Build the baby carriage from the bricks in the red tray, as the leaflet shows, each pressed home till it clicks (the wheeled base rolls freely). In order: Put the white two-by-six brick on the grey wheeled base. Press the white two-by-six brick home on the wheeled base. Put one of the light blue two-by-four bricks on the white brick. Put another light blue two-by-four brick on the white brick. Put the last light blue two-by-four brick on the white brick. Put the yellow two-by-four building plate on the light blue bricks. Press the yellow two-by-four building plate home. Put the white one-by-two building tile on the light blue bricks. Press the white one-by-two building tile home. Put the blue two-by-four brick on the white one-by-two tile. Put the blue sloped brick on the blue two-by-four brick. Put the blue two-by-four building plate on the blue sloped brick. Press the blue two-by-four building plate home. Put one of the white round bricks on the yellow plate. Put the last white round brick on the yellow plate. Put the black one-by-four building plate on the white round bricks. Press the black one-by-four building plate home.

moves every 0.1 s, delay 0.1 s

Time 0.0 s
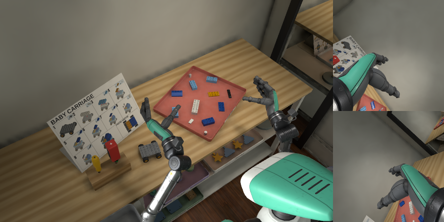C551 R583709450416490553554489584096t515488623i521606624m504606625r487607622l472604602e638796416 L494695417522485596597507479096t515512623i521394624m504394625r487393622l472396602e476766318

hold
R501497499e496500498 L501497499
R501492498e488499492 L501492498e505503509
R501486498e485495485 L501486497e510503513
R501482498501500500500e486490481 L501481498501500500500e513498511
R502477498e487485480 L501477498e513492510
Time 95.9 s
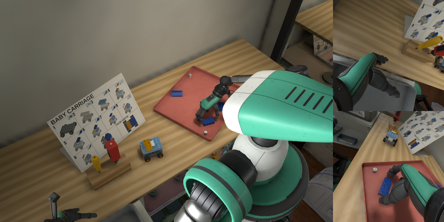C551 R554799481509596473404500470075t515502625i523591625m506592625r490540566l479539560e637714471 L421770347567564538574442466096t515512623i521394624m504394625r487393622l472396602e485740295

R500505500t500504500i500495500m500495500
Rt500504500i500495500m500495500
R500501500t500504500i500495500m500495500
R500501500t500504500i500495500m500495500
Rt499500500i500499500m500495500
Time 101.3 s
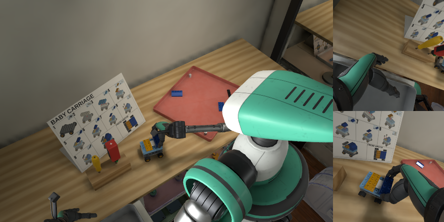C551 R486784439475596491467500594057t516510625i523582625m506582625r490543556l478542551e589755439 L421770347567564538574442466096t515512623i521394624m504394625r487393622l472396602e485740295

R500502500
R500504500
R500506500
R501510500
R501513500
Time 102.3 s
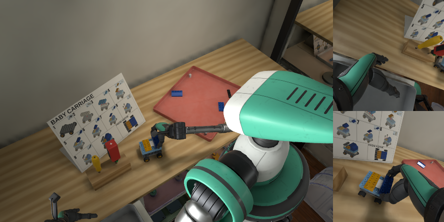C551 R486785439473596491466500594057t518510624i524582625m507582625r490543556l478542551e589756439 L421770347567564538574442466096t515512623i521394624m504394625r487393622l472396602e486740295

hold
hold
R503511501
R503506501
R501502500
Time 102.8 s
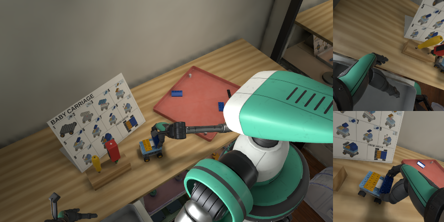C551 R486785439474596491466500594057t518510624i524582625m507582625r490543556l478542551e589756439 L421770347567564538574442466096t515512623i521394624m504394625r487393622l472396602e486740295

R500498499
R500496500
R500495500
hold
hold
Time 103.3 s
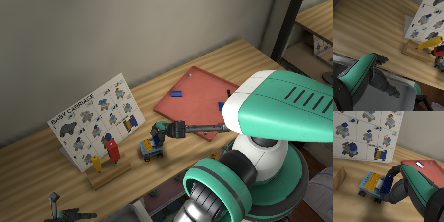C551 R486784439475596491466500594057t517510625i523582625m506582625r490543556l478542551e589756439 L421770347567564538574442466096t515512623i521394624m504394625r487393622l472396602e485740295

hold
hold
hold
R501499500
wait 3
R500501500
R500502500
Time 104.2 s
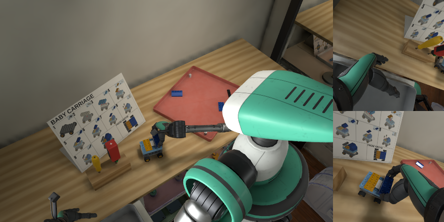C551 R486784439475596491467500594057t517510625i523582625m506582625r490543556l478542551e589756439 L421770347567564538574442466096t515512623i521394624m504394625r487393622l472396602e485740295

R500502499
R500502500
R500502500
R500502500e500499503
R500503500
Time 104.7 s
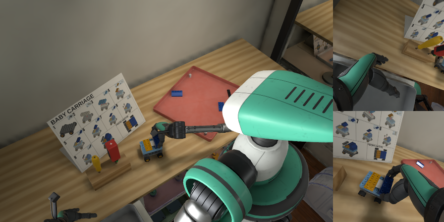C551 R486785439475596491467500594057t517510625i523582625m506582625r490543556l478542551e589756438 L421770347567564538574442466096t515512623i521394624m504394625r487393622l472396602e485740295

R500505500
R501508500
R501512500
R501514500500500499500
R501514500
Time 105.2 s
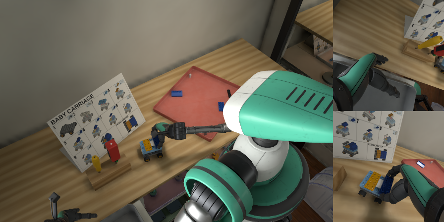C551 R486786439474596491466500594057t517510625i523582625m506582625r490543556l478542551e589756439 L421770347567564538574442466096t515512623i521394624m504394625r487393622l472396602e485740295

R501512500
hold
hold
hold
R501508500t500524497i499488499m500489498
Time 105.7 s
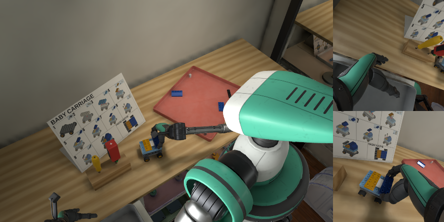C551 R486786439474596491466500594057t518510625i524582625m506582625r490543556l478542551e589756439 L421770347567564538574442466096t515512623i521394624m504394625r487393622l472396602e485740295

R501505500t499500500i500499500m500499500
R501502500t500499500i500501500m500501500
R501500500t500499500i500502500m500501500
R500498499t500499500i500502500m500502500
R500497499t500499500i500503500m500503500
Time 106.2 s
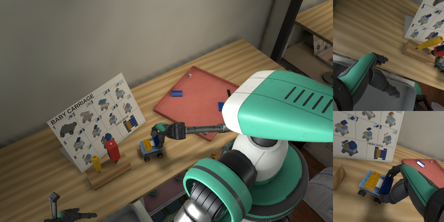C551 R486786439475596491467500594063t518507624i524584625m507583625r490543556l478542551e589756439 L421771347567564538574442466096t515512623i521394624m504394625r487393622l472396602e485740295

R500496500t499492499i500508500m500509500r500498504l500499503
R501493501t498490499i500512500m500513500
R503485507501499500500t498487500i500513501m500516500r500498507l501498506
R507477515503498500500t499488499i500513499m500515500r500499505l501499503
R512477527508494500500t499491499i500508499r500500504l501498503e512490523
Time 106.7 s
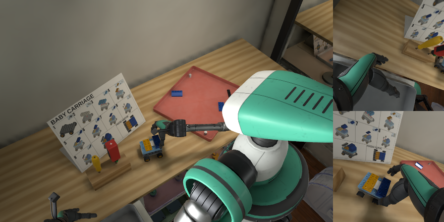C551 R487781441475596492466499594091t516494624i524599626m507599625r490541561l478540555e589755440 L421770347567564538574442466096t515512623i521394624m504394625r487393622l472396602e485740295

R517482539513490499500i500504499r500500502l501499503
R521487549517486500500i500504499r500500502
R524491553518483501500r500500502l500500502
R525494555516481500500e551473533
R524496556514480498500l500500501e548467531
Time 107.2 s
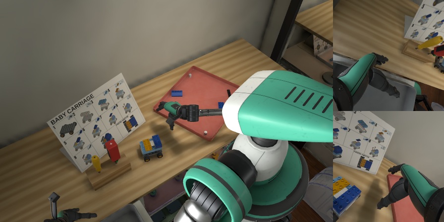C551 R498773465474596512445475580096t515487623i524606624m507606625r490540565l479539559e604748454 L421770347567564538574442466096t515512623i521394624m504394625r487393622l472396602e485740295

R524498556512480496500e543463527
R523500557510480495500 L500500500
R523502557509479494500
R523504557509479492500
R523506557508479490500
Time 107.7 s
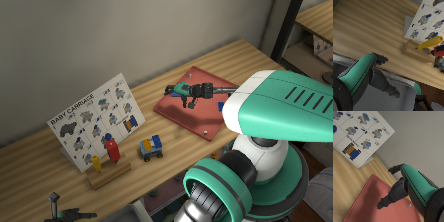C551 R511774496477595522417469546096t515487623i524606624m507606625r490541566l479539560e626729468 L421770347567564538574442466096t515512623i521394624m504394625r487393622l472396602e485740295

R523508557507480489500
R522511557507482486500
R521514555507483484500
R518519549508485484500
R516524541508487486500
